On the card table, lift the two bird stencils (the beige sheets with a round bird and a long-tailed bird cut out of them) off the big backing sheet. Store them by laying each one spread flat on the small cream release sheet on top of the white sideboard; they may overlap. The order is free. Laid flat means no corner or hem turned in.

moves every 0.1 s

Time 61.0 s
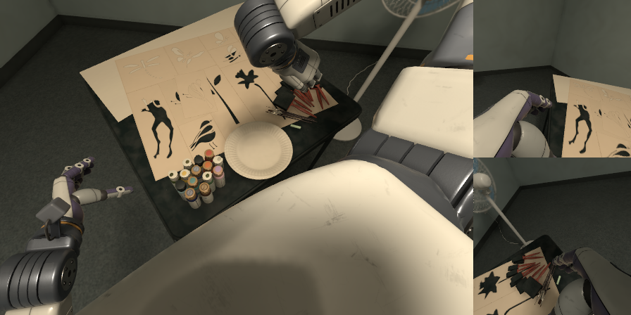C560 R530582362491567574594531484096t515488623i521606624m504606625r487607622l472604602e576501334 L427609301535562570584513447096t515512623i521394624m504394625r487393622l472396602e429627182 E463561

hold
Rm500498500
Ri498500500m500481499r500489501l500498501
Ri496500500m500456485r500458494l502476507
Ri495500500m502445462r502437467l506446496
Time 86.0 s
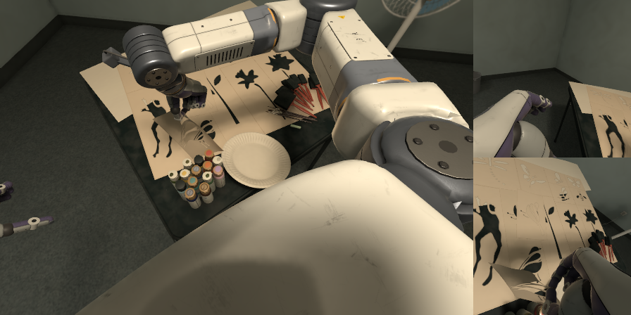C560 R465606343492597478531523592000t518538607i520549607m506545563r490543556l478542551e540553357 L394603283535562570584513447096t515512623i521394624m504394625r487393622l472396602e409604158 E463561

R502463509495500502500e510461500
R503463512495500502500e513468499 Le500500500
R502464512494500502500e512473498
R501469511495500501500e510475498
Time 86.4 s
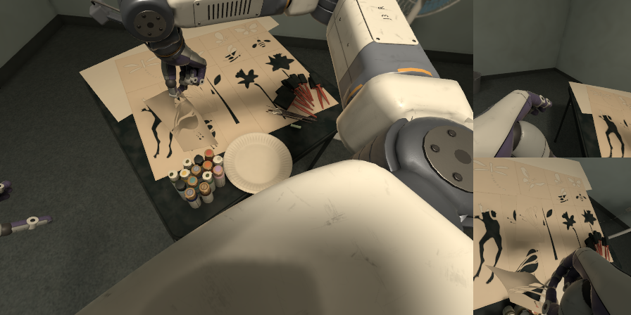C560 R466591347490595471530531590000t518538606i520549607m506545563r490543556l478542551e545540356 L394603283535562570584513447096t515512623i521394624m504394625r487393622l472396602e408604158 E463561

R502478508496500501500e507484498
R501487504e505493499
Re500496499
hold
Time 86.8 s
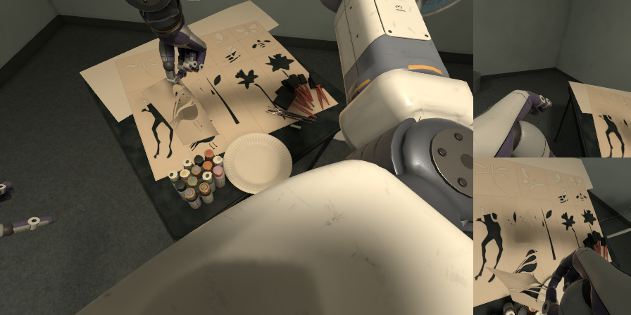C560 R467585349489594467529535589000t518538606i520549607m506545563r490543556l478542551e546535356 L394604283535563570584513447096t515512623i521394624m504394625r487393622l472396602e408604158 E463561

hold
hold
hold
hold
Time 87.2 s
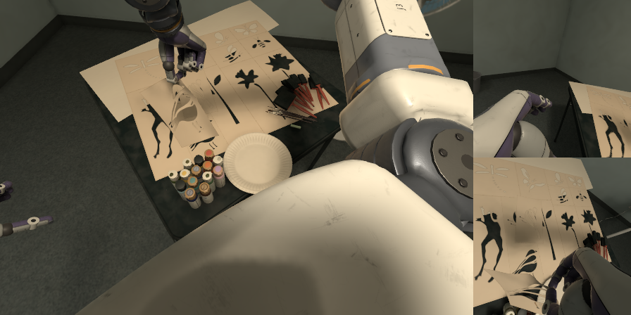C560 R467585348489594467530534589000t518538606i520549607m506545563r490543556l478542551e546535356 L394603283535563570584513447096t515512623i521394624m504394625r487393622l472396602e408604158 E463561

hold
hold
hold
hold
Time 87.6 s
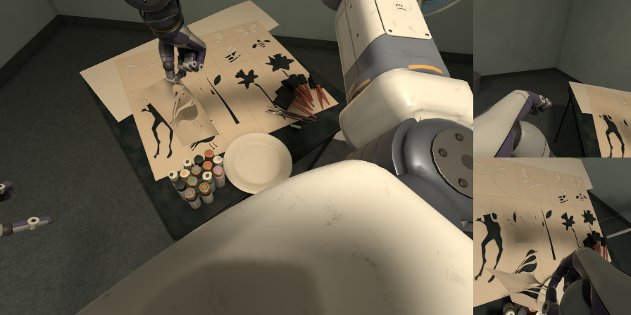C560 R467585348489594468530534589000t518538606i520549607m506545563r490543556l478542551e546535356 L394603283535563570584513447096t515512623i521394624m504394625r487393622l472396602e408604158 E463561

hold
hold
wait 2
E508497
E528490
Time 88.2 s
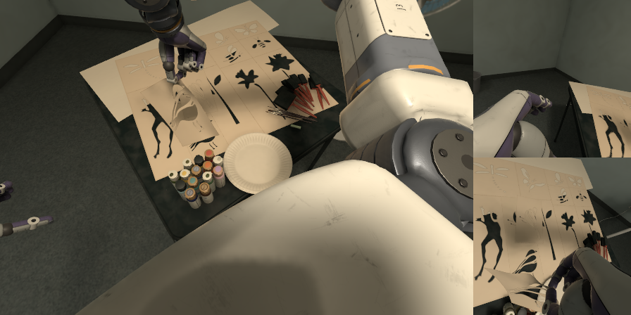C560 R467585349489594468530534589000t518538606i520549607m506545563r490543556l478542551e547535355 L394603283535563570583513446096t515512623i521394624m504394625r487393622l472396602e408604158 E464560

E556479
E587467
E616456
E641447
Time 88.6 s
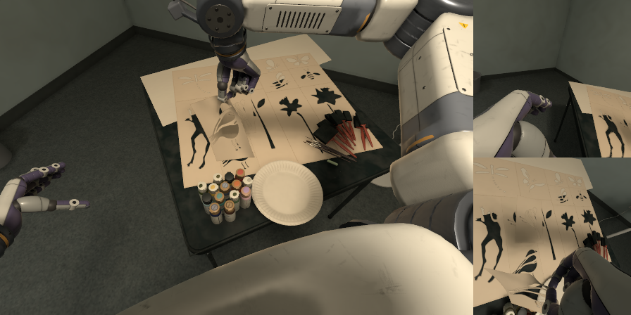C554 R502587351480594472555534576000t518538606i520549607m506545563r490543556l478542551e580537334 L413605310554563556564513424096t515512623i521394624m504394625r487393622l472396602e390606186 E480554

E658440
E669436
E671435
E665438
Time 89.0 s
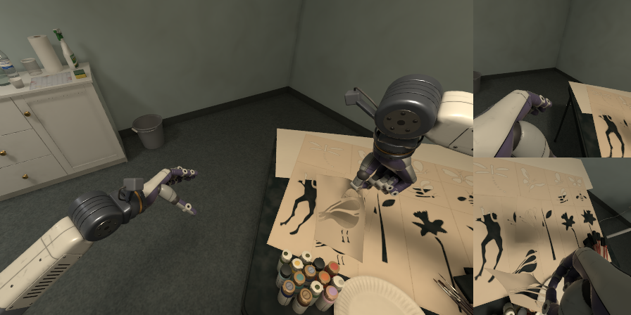C539 R576592320467594491590534525000t518538606i520549607m506545563r490543556l478542551e626542258 L481610344577563510503513401096t515512623i521394624m504394625r487393622l472396602e385611261 E519539

E651443
E629451
E602461
E569474
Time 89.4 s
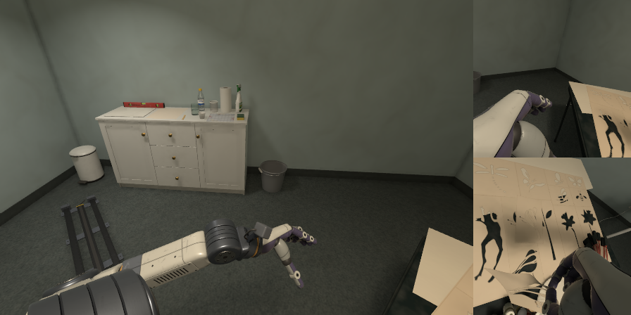C527 R613597261467594511590534472000t518538606i520549607m506545563r490543556l478542551e622547182 L547615333570563466448513416096t515512623i521394624m504394625r487393622l472396602e422616317 E552527

hold
hold
hold
hold
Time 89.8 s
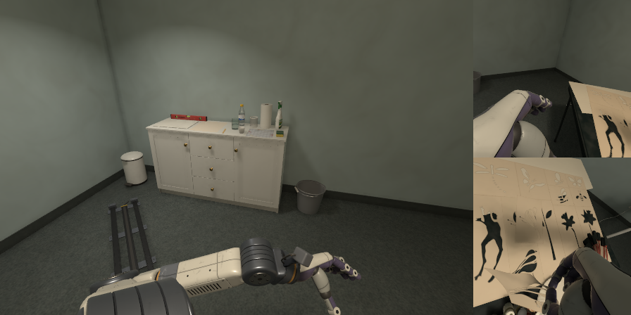C524 R617598246469594515585534460000t518538606i520549607m506545563r490543556l478542551e615548166 L560616326565563457437513423096t515512623i521394624m504394625r487393622l472396602e434617326 E560524

hold
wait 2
R505499496501503501500
R511497492502507502500
R517496487504512503500
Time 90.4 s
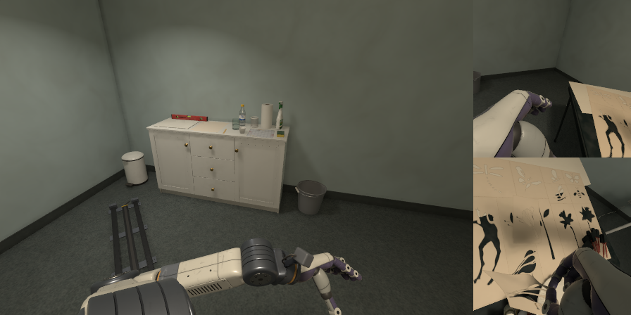C524 R619597244469593517583536457000t518538606i520549607m506545563r490543556l478542551e614548164 L560616326565562457437513423096t515512623i521394624m504394625r487393622l472396602e435617326 E560524

R521495483505515504500
R524495481506516505500
R525495481507517506500
R525495481507518505500
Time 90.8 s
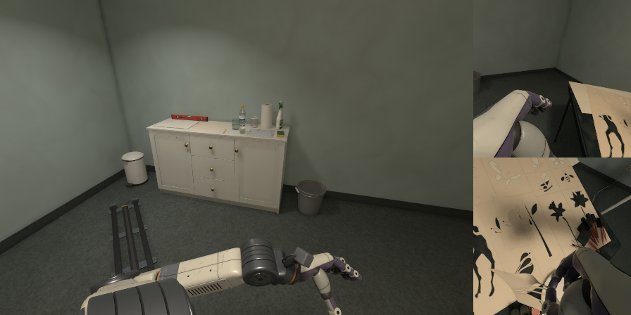C524 R629595237468588534567547442000t519538606i520550607m506545563r490543556l478542551e612550155 L560616326565562457437513423096t515512623i521394624m504394625r487393622l472396602e434617326 E560524

R525494481506518505500
R524494480506518505500
R524495481506518505500
R524496481506518505500
